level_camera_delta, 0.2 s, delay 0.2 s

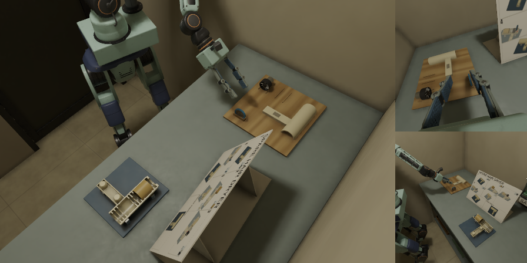R 109 816 769, 58 64 -50, -66 0 -75, 53. Base. Camera 1770, -4 82 58, 100 5 0

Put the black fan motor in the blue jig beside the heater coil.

R566504578502500503494 B500500500
